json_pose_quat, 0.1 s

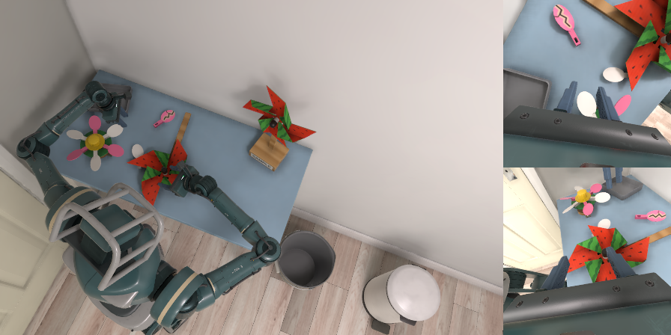R 362 122 162, -12 81 -58, 99 15 1, 70. L 450 432 130, 17 -22 -96, -79 -61 0, 37. Base. Camera 15 -376 1612, 36 17 -92, 59 -80 8
{"right": {"position": [0.362, 0.122, 0.162], "rotation": [0.345, -0.578, -0.675, -0.302], "gripper": 0.070}, "left": {"position": [0.450, 0.432, 0.130], "rotation": [0.062, 0.889, -0.436, 0.127], "gripper": 0.037}, "base": [0.000, 0.000, 0.000]}

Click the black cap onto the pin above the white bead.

{"done": true}
